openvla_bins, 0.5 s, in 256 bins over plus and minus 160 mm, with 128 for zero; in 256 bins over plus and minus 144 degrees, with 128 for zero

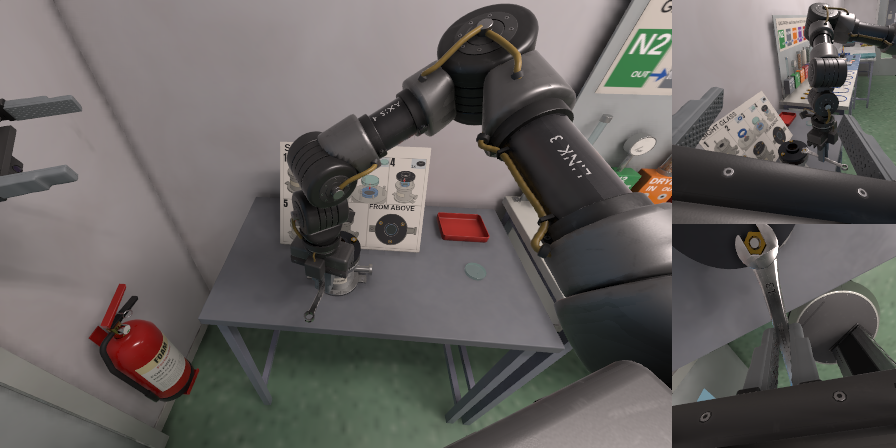R -26 126 590, 0 73 68, 94 24 -26, 12. L -340 -108 351, 94 -26 22, 33 85 -41, 110. Base. Camera 636, 0 -73 -68

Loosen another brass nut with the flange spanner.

146 130 126 128 117 118 0 128 128 128 128 128 128 255 128 128 128
